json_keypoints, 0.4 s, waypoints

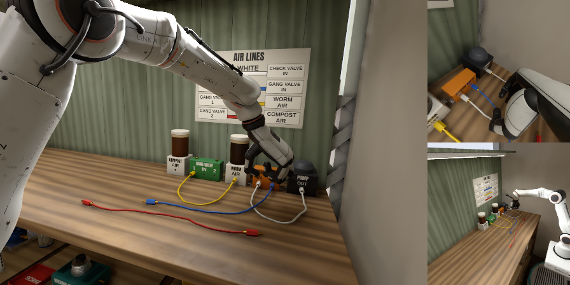R 709 -240 81, 23 24 -95, 16 -97 -20, 17, tips 24 40 155, 24 94 156, 9 62 105, -14 57 94, -31 55 85. Base. Camera 6 -312 329, 93 32 -19, 34 -94 4
{"arm": {"points": [681.8, -268.2, 194.4, 706.0, -222.2, 84.7, 711.8, -257.8, 77.2], "thumb": [23.9, 39.6, 154.6], "index": [24.2, 93.7, 156.2], "middle": [9.0, 61.7, 105.1], "ring": [-14.2, 57.0, 93.9], "little": [-30.6, 55.1, 84.6]}, "base": [0.0, 0.0, 0.000]}

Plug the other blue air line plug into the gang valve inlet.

{"arm": {"points": [648.3, -196.3, 203.8, 655.5, -148.3, 92.4, 678.4, -178.6, 87.4], "thumb": [23.6, 38.5, 154.6], "index": [23.8, 94.5, 156.1], "middle": [8.8, 62.2, 105.0], "ring": [-14.3, 57.2, 93.4], "little": [-29.9, 55.6, 84.3]}, "base": [-0.1, 0.0, 0.000]}
